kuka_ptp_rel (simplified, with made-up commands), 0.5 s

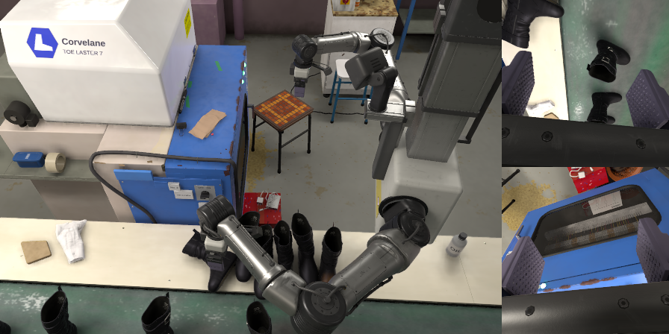R joints 140 75 -124 114 107 -99 36, 405 -423 1240, 0 0 -100, 0 100 0, 94. L joints 113 57 -101 95 103 -97 38, 525 359 1233, 0 0 -100, 0 100 0, 94. Torso joints 414. Base. Camera 300 903 2217, 16 -65 -74, -98 -21 -2

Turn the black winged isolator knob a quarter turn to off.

R: PTP_REL {A1 -0.06, A2 0.05, A3 -0.02, A4 0.38, A5 0.10, A6 0.17, A7 0.34}
L: PTP_REL {A1 0.08, A2 0.24, A3 -0.04, A4 0.12, A5 -0.06, A6 -0.17, A7 -0.12}
SET_base({forward 7.3, left -51.0, turn_left -15.67})
